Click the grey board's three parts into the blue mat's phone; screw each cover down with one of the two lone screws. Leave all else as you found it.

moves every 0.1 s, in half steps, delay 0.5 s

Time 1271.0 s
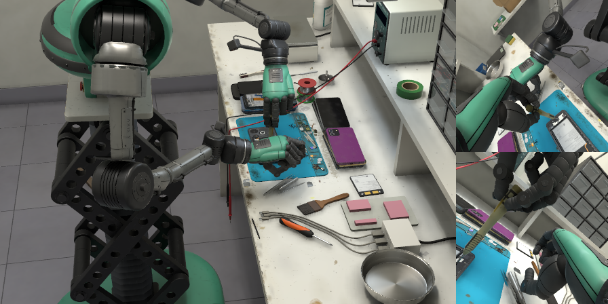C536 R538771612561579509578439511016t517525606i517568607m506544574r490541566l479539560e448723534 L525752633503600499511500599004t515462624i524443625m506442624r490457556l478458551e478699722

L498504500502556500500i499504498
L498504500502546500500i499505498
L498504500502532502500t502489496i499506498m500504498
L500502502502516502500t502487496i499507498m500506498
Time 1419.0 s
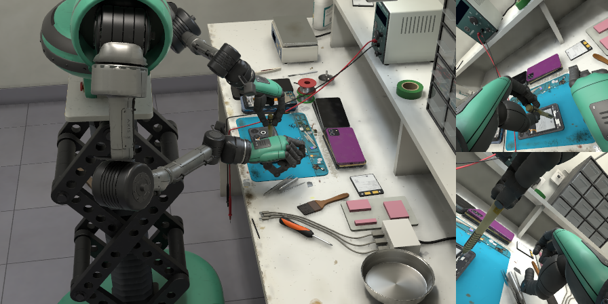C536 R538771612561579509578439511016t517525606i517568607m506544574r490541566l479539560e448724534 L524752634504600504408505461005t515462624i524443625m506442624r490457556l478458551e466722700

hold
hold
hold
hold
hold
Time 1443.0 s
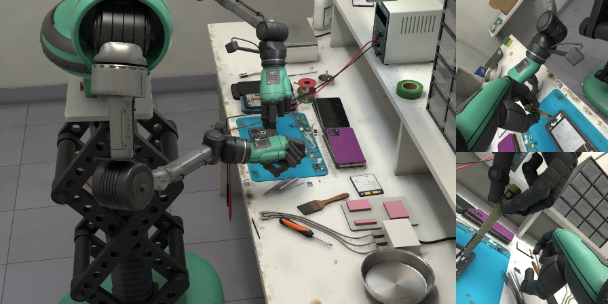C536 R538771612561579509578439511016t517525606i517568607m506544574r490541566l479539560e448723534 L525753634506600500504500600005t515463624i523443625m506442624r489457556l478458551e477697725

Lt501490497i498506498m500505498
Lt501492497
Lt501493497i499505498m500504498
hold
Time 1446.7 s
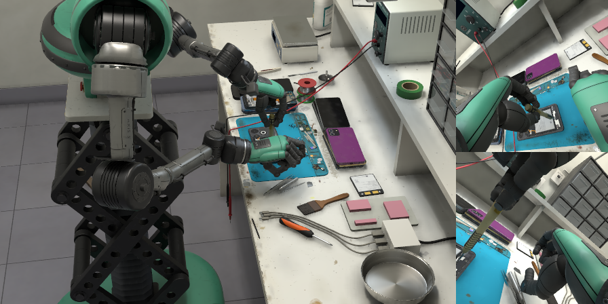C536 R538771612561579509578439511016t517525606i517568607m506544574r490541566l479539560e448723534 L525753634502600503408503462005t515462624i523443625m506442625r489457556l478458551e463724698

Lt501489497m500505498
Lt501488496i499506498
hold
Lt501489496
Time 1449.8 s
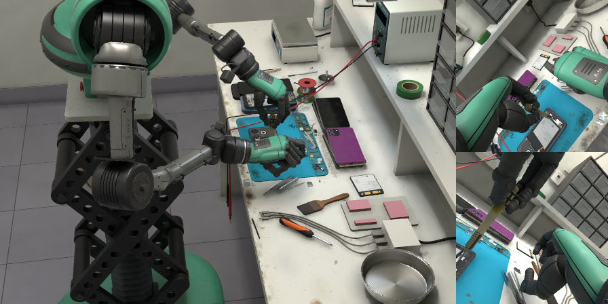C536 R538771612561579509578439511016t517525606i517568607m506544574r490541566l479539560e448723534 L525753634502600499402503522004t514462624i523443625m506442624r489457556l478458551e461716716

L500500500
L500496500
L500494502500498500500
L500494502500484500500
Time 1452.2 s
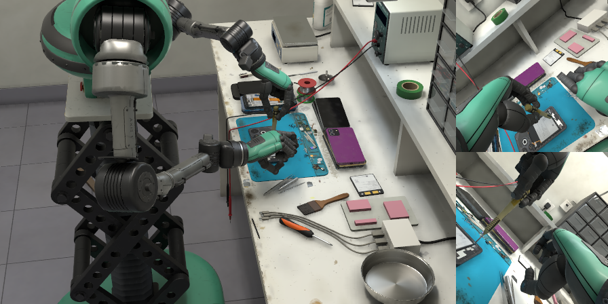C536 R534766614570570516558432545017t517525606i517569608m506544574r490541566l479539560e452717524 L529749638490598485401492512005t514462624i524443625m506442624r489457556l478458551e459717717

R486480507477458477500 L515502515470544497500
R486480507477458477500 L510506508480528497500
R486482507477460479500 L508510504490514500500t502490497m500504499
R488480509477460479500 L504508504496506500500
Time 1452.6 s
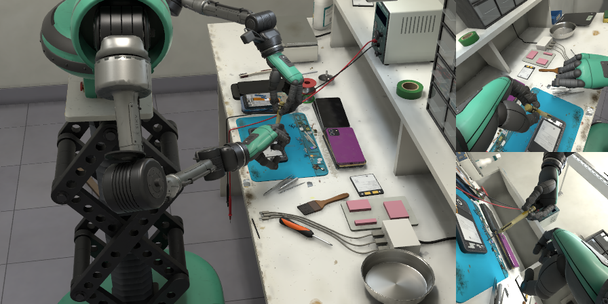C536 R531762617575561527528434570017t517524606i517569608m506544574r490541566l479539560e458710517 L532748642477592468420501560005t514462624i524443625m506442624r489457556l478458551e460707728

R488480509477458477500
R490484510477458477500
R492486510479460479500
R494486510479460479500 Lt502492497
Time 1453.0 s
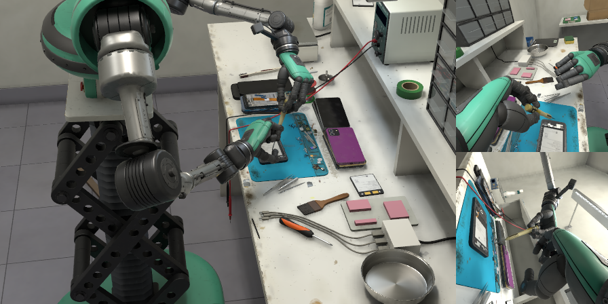C536 R528758619575554540494446584017t517524606i517569608m506544574r490541566l479539560e466702511 L535749644470587460436513576005t514462624i524443625m506442624r489457556l478458551e463708725

R493486512477458479500
R493486514477458479500
R495488516477460479500 Lt501491497
R497490520479462481500e573440531
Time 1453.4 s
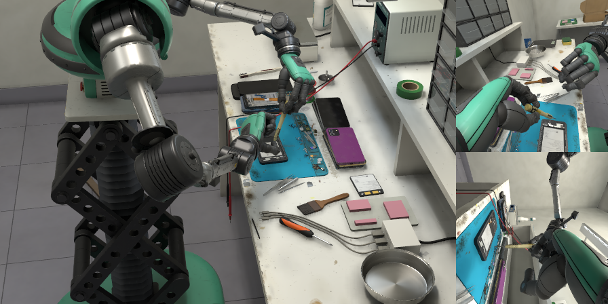C536 R525755621569549553460465585017t517524606i517569608m506544574r490541566l479539560e477693509 L535750645470586460437514576005t514462624i524443625m506442625r489457556l478458551e463708725

R501492528481466483500
R514504543486478489500
R524518553
R524520545
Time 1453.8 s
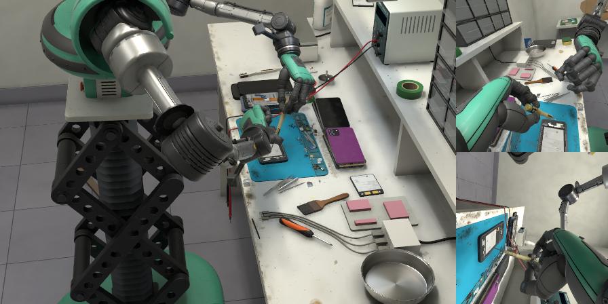C536 R524752624560548564433487573017t517524606i517569608m506544574r490541566l479539560e490681511 L535750645470587460436514576005t515462624i524443625m506442625r489457556l478458551e463708725

R517514527
R509506512
hold
hold
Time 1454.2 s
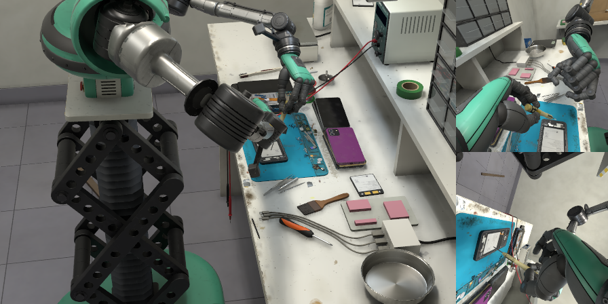C536 R526753632553550569421500561017t517524606i517569608m506544574r490541566l479539560e503676521 L535750645470587460436514576005t515462624i524443625m506442625r489457556l478458551e463708725

hold
R502506508500504500500t500501500i500499500
R503514518500506500500t500504499i501496499m500500499r500500499l500500498
R505520526500506500500t500501500i500499500m500500501r500499500l501500500
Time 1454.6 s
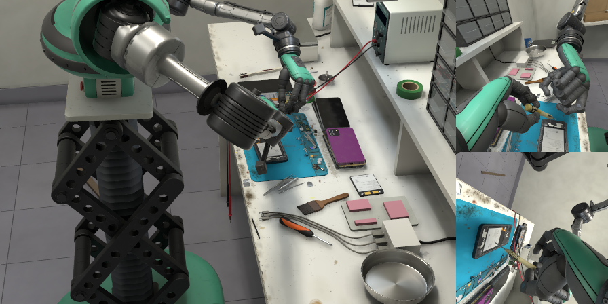C536 R529755636553550569421500561017t517524606i517569608m506544574r490541566l479539560e505678525 L535750645470587460436514576005t515462624i524443625m506442625r489457556l478458551e463708725

R511520531500506500500t500503499i500497499m500500499r500500499l500500499
R511516525t500499501i500501501m500500501r500500501l500500501
R509510514
R506504506i500502501
hold
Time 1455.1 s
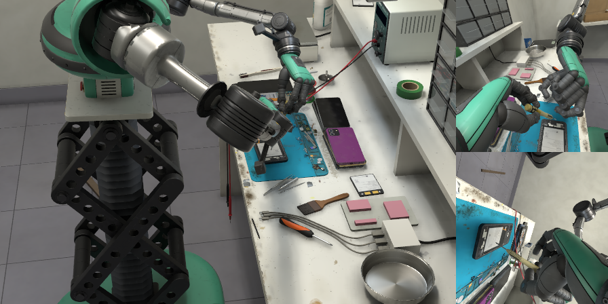C536 R529757638555550567423500563014t517526606i518567607m506544573r490541565l479539559e505682527 L535750645470587460436514576005t515462624i524443625m506442625r489457556l478458551e463708725

hold
Rt500503500i500497500
Rt500505500i500495500
Ri500495500
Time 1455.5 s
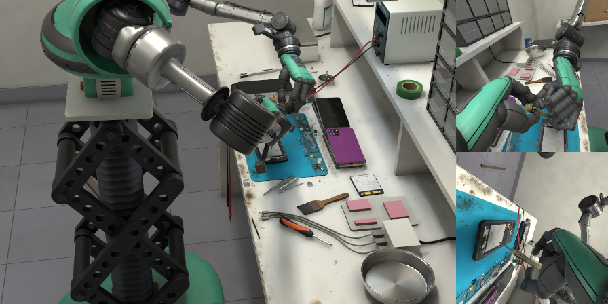C536 R532761643556550566424500565014t517526606i518567608m506544574r490540566l478539560e507685530 L535750645470587460436514576005t515462624i524443625m506442625r489457556l478458551e463708725

Ri500495500
Ri501495500
Rt500501500i501495500
Rt500502500i501495500
Rt500503500i500495500
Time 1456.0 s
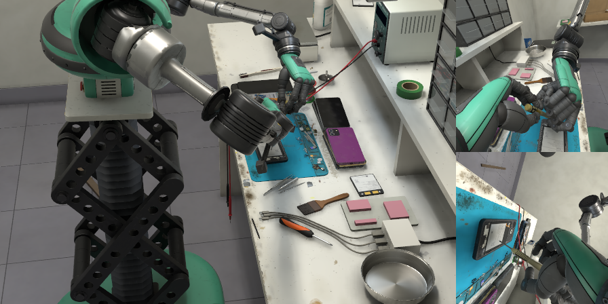C536 R532761643556550566424500565010t517529607i517565608m506544574r490540566l478539560e507685530 L535750645470587460436514576005t515462624i524443625m506442625r489457556l478458551e463708725

Rt500504500i500495500
Rt500504500i500495500
Rt500499499i500499499
Rt501502498i501497497m500500499r500500499l500500499
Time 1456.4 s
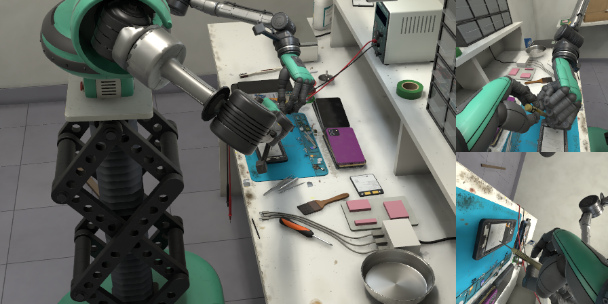C536 R532761643556550566424500565005t517531607i518559608m506544574r490540566l478539560e507685530 L535750645470587460436514576005t515462624i524443625m506442625r489457556l478458551e463708725

Rt501504497i501495496m500500497r500500497l501500497
Rt501506497i501494497
Rm500500497r500500497
Rt500506498i501493497m500500497r500500497l501500498
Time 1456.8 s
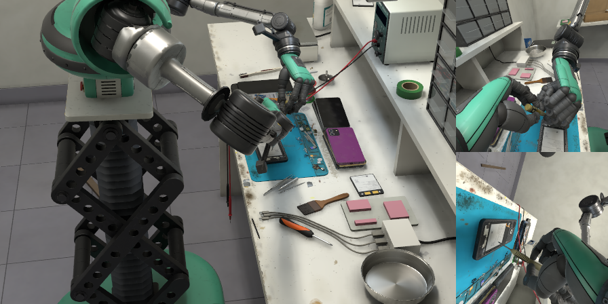C536 R532761643556550566424500565000t517534607i518555609m506544574r490540566l478539560e507685530 L535750645470587460436514576005t515462624i524443625m506442625r489457556l478458551e463708725

Rm500500497l501500498
Rm500500497r500500497l500500498
Rm500500497r500500497l500500498
Lt501493498i499504499
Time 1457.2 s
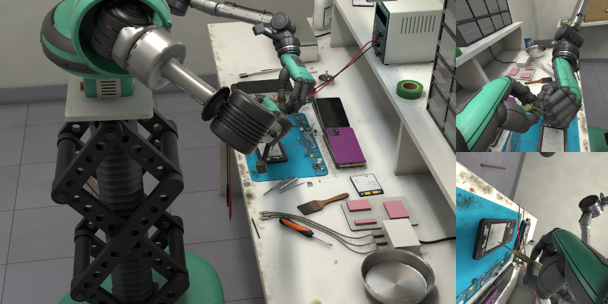C536 R532761643556550566424500565000t518534606i519555608m507544572r490540563l479539557e507685530 L535750645470587460436514576005t514462624i524443625m506442625r489457556l478458551e463708725

Rt501506497m500500497r500501497l500501498 Lt500498499i500501499m500501499
Lt500501500i500499500m500499500
Rm500500497l500501498 Lt500501500i500498500
Lt500502500i500498500m500498500
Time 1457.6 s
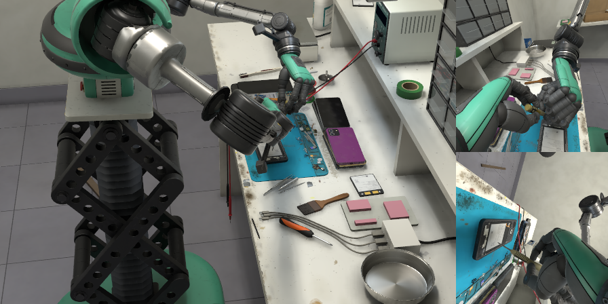C536 R532761643556550566424500565000t517534606i519554608m507544568r490540560l479539555e507685530 L535750645470587460437514576005t514462624i524443625m506442625r489457556l478458551e463708725

Rm500501498r499501499l500501499 Lt500502500i500497500m500497500
Lt501506500i500494500m500494500r500501501l500501501
Lt501511500i500490500m500490500r500502504
Rr500502499 Lm500492500r500501503l501502505
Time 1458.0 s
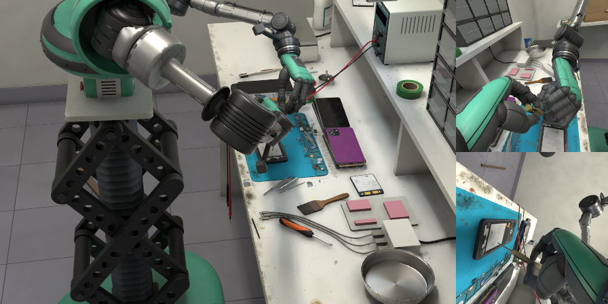C536 R532761643556550566424500565000t518535606i519554608m507544565r491541557l479540552e507685530 L535750645470587460437514576007t514464624i524442625m506441625r489457556l478458551e463708725

Lr500501507l501501504
Ll501502504
Ll501500504
Lr500500502l500500504
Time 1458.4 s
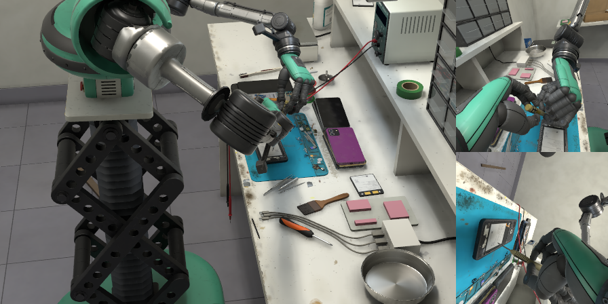C536 R532761643556550566424500565000t518535606i519554608m507545563r490542556l478541551e507685530 L535750645470587460436514576016t514468624i524438625m506437625r490458557l478459551e463708725

Lr500500502l500500502
L500496500l500500501
L506480508
L513460521
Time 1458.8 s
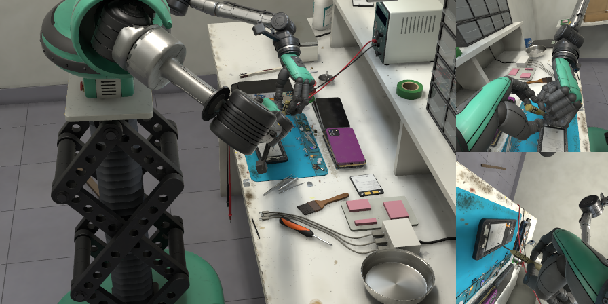C536 R532761643556550566424500565000t518535606i519554608m507545563r490543556l478541551e507685530 L535750645470587460436514576030t515476624i524431625m506430625r490459564l479461556e463708725

L514446537502498498500
R500500500500502502500 L510442549504496494500
R500502498498506506500 L502456544511490484500
R500504494495512512500 L495474530519482477500
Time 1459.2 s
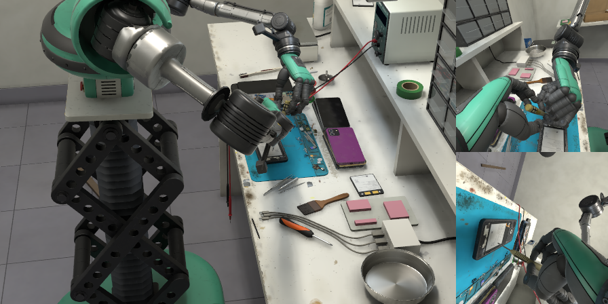C536 R532761643556550566424500565000t518535606i519554608m507545563r490543556l478541551e507685530 L535749645470586460436514576031t515476624i524431625m506430625r490459566l478461559e463707725

R503504488493518520500 L491482524523478471500
R503506486491522526500 L489484524523478469500
R503508486491526528500 L489486524523480469500
R503512484491530530500 L489488526523480469500
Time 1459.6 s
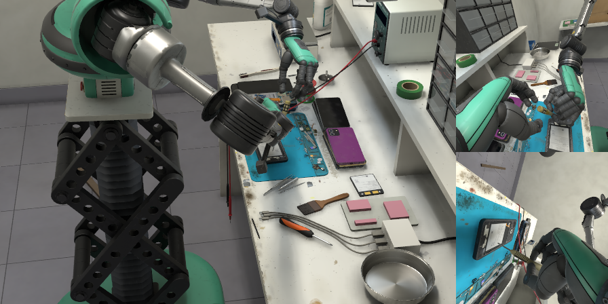C536 R532761643556551565425499566000t518535606i519554608m507545563r490543556l478541551e506685530 L538738653475589461435514575031t515476624i524431625m506430625r490459566l478461559e461702731

R505512482489530532500 L489488528523478469500
R505510482489530532500 L487488527523478471500
R505510484489530532500 L489492524521482475500
R505512484489530532500 L493494522517486477500
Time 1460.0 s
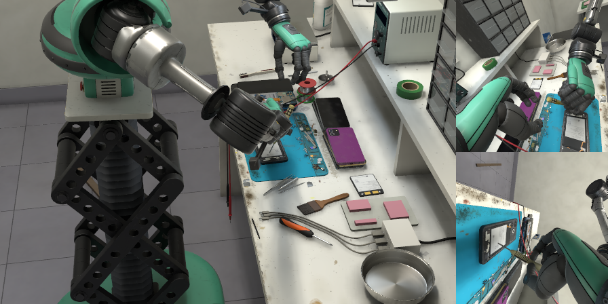C536 R532763640556563554435492576000t518535606i519554608m507545563r490543556l478541551e507684529 L537735659500597475427517566031t515476624i524431625m506430625r490459566l478461559e452695739

R507510486491530532500 L495496516513490485500
R507510488491530532500 L498496510508492490500
R509510488489530532500 L498498504
R507512488489530532500
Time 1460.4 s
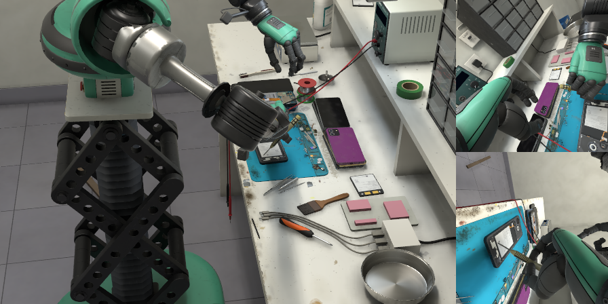C536 R533766636550579536457487589000t518535606i519554608m507545563r490543556l478541551e508682529 L535732666524597493422523558031t515476624i524431625m506430625r490459566l478461559e444692743

R507510488489530532500
R507510488489530532500
R506510490489530532500
R506514490489528530500
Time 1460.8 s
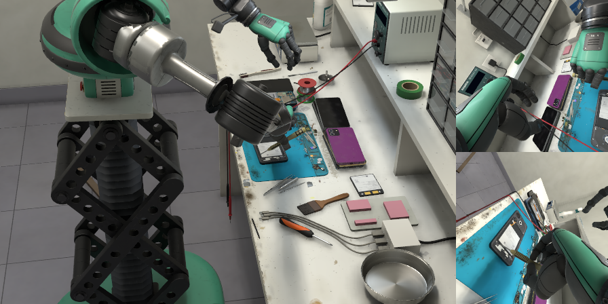C536 R534769632536591520481487597000t518535606i519554608m507545563r490543556l478541551e510679532 L535731669534594503420527554031t515476624i524431625m506430625r490459566l478461559e441692743

R507526484493520522500
R507540478498510510500
R505542482
R500532492500500500500
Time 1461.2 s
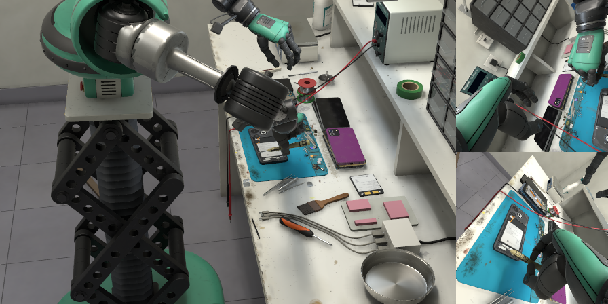C536 R534772629515599505506494600000t518535606i519554608m507545563r490543556l478541551e514674536 L535731669534594503420527554031t515476624i524431625m506430625r490459566l478461559e441692743

R500516500
hold
R502500500
hold
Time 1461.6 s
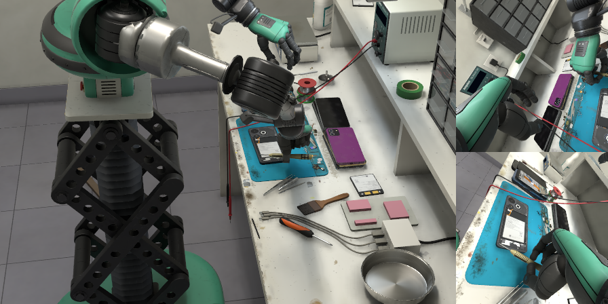C536 R535779625503600499519500598000t518535606i519554608m507545563r490543556l478541551e515675540 L535731669534594503420527554031t515476624i524431625m506430625r490459566l478461559e441692743

hold
R498502500500502500500
R498508500500504498500
R498512498498506498500
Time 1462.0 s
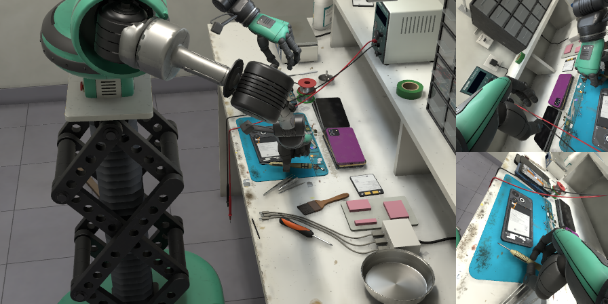C536 R535782625503600500519500598000t518535606i519554608m507545563r490543556l478541551e515676541 L535731669534594503420527554031t515476624i524431625m506430625r490459566l478461559e441692743

R500514498498506498500
R500510498500504498500
R500508498
hold
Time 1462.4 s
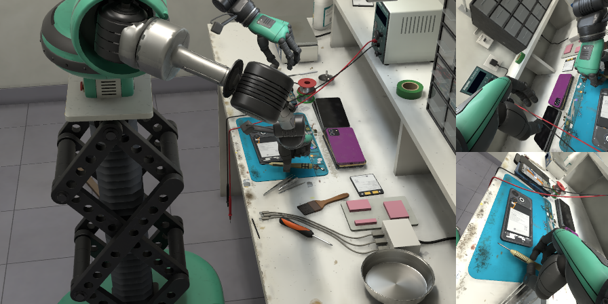C536 R535782625503600500520500598000t518535606i519554608m507545563r490543556l478541551e514678540 L535731669534594503420527554031t515476624i524431625m506430625r490459566l478461559e441692743

Rt500504499i501495497
Rt500501500i500498499
Rt500499500i500501500
Rt500498500i500502500
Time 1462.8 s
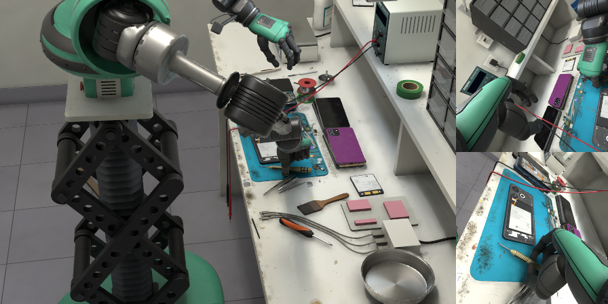C536 R535785624504600499523500597000t518535606i519554608m507545563r490543556l478541551e512683538 L535731669534594503420527554031t515476624i524431625m506430625r490459566l478461559e441692743

Rt500498500i500502500
Rt500497501i500503500
Rt500494501i499507500m500500502r500499501l500499501
Rt500492501i499510499m500499506r500499502l501498503
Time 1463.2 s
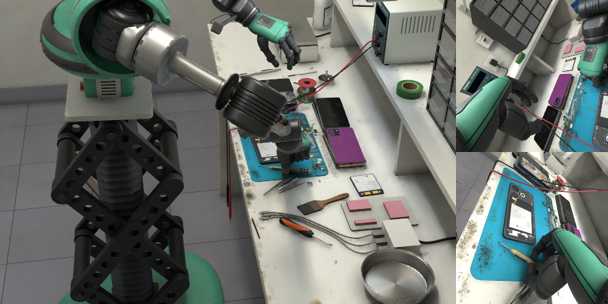C536 R535785624504600499523500597000t518534606i519554608m507545563r490543556l478541551e512683538 L535731669534594503420527554031t515476624i524431625m506430625r490459566l478461559e441692743

Rt500496500m500498507r500498506l500498505
Rt500500499m500499507r500499504l500499503
Rm499500506r500499507l500500502
Rr500499505l501500502
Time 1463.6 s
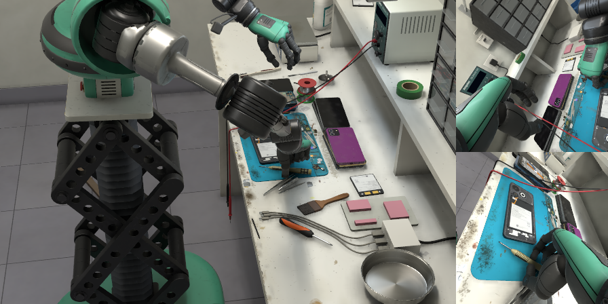C536 R535785624504600499523500597005t518531607i519557608m507545563r490543556l478541551e512683538 L535731669534594503420527554031t515476624i524431625m506430625r490459566l478461559e441692743

Rr500499503
Rm500500501r500500502
Rr500500501l500500502
R500498500
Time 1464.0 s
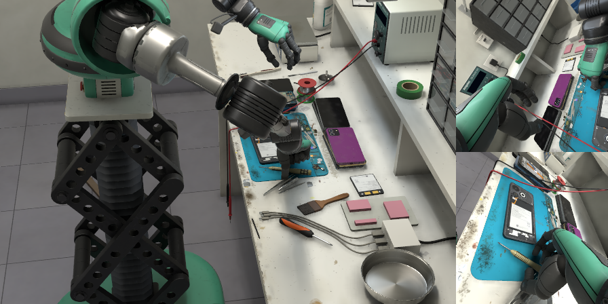C536 R535785624504600499523500597013t518527607i518567607m507543570r490541561l478539555e512683538 L535731669534594503420527554031t515476624i524431625m506430625r490459566l478461559e441692743

R500492500l500500502
R500482500
R500462498
R500442492500502500500
R501430480502510496500
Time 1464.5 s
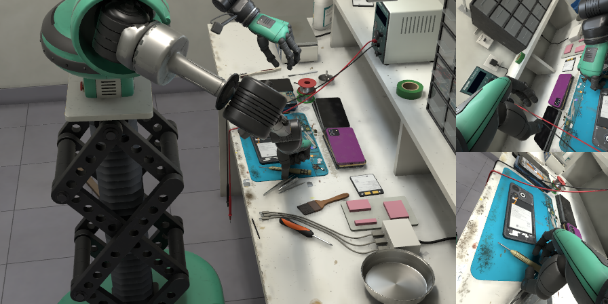C536 R535785624504600499523500597013t518527606i518567607m506543574r490540566l479539558e512683538 L535731669534594503420527554031t515476624i524431625m506430625r490459566l478461559e441692743

R501426468504520492500
R504426458509530488500
R508428450511536484500
R511430444511540482500
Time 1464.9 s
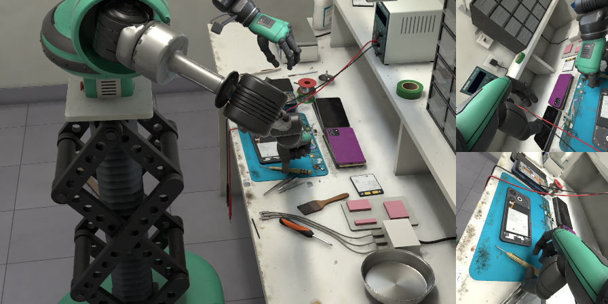C536 R535778624505600499524500597013t518527606i518567607m506543574r490540566l479539559e512678535 L535731669534594503420527554031t515476624i524431625m506430625r490459566l478461559e441692743

R511430442511542482500
R509428442511540484500
R509430444509538484500
R508440450509534486500
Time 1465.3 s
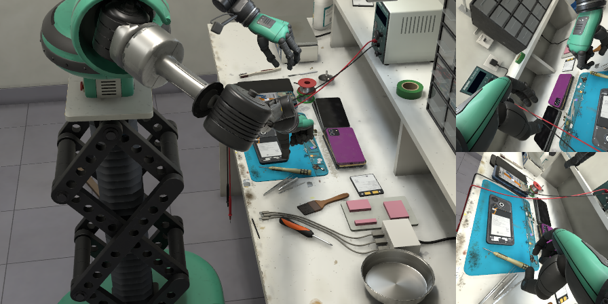C536 R537762616513599503542492590013t518527606i518567607m506543574r490540566l479539559e500679518 L535731669534594503420527554031t515476624i524431625m506430625r490459566l478461559e441692743

R506452460509528488500
R505466472504520492500
R503478482502514494500
hold
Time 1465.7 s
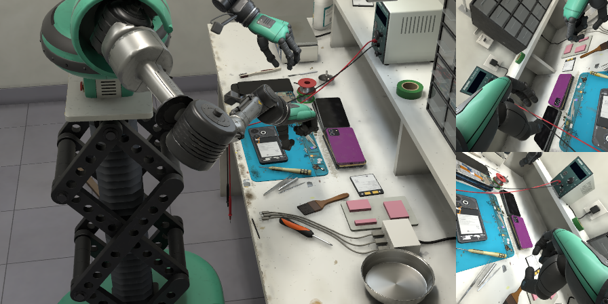C536 R540746604527596505565479573013t518527606i518567607m506543574r490540566l479539559e486676507 L535731669534594503420527554031t515476624i524431625m506430625r490459566l478461559e441692743

R500498498
hold
hold
hold
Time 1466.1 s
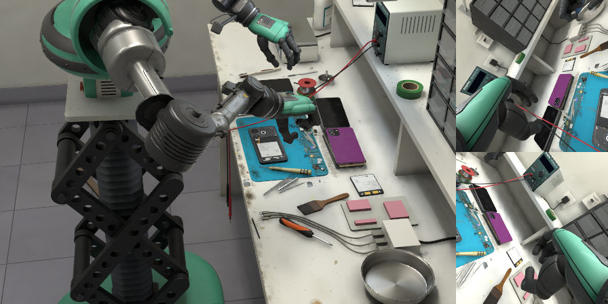C536 R541738597534594504574471561013t518527606i518567607m506543574r490540566l479539559e480674503 L535731669534594503420527554031t515476624i524431625m506430625r490459566l478461559e441692743

hold
hold
hold
hold
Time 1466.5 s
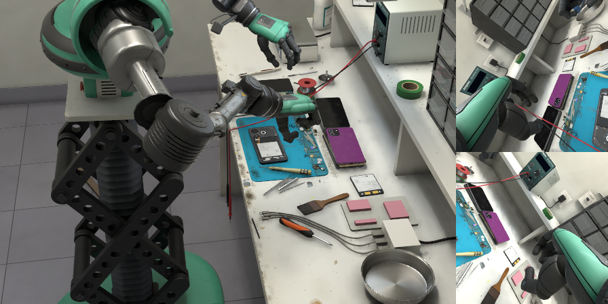C536 R541737597534594504574471560013t518527606i518567607m506543574r490540566l479539559e479674503 L535731669534594503420527554031t515476624i524431625m506430625r490459566l478461559e441692743

hold
hold
hold
hold
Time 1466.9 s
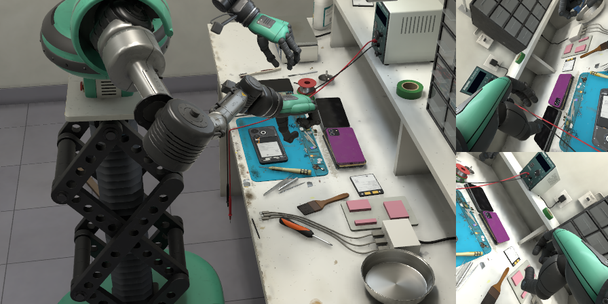C536 R541737597534594504574471560013t518527606i518567607m506543574r490540566l479539559e479674503 L535731669534594503420527554031t515476624i524431625m506430625r490459566l478461559e441692743

done
